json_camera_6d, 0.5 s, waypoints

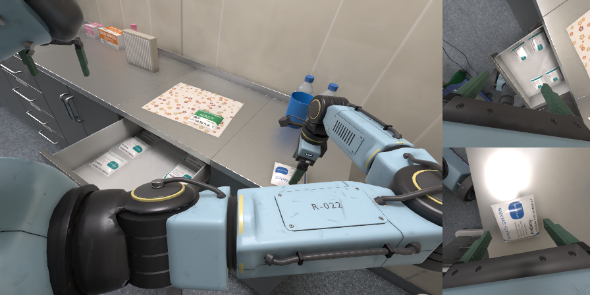R 228 62 634, -13 72 68, 35 -61 72, 110. L -431 -206 552, -12 73 67, 97 -6 24, 110. Camera 656, 12 -73 -67
{"right": {"position": [0.228, 0.062, 0.634], "rotation": [-0.928, -0.330, 0.172, 0.347, -0.606, 0.716], "gripper": 0.110}, "left": {"position": [-0.431, -0.206, 0.552], "rotation": [-0.221, -0.677, 0.702, 0.968, -0.065, 0.243], "gripper": 0.110}}

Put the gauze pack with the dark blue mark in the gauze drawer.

{"right": {"position": [0.224, 0.087, 0.660], "rotation": [-0.935, -0.318, 0.160, 0.331, -0.610, 0.720], "gripper": 0.110}, "left": {"position": [-0.432, -0.206, 0.553], "rotation": [-0.221, -0.677, 0.701, 0.968, -0.065, 0.243], "gripper": 0.110}}
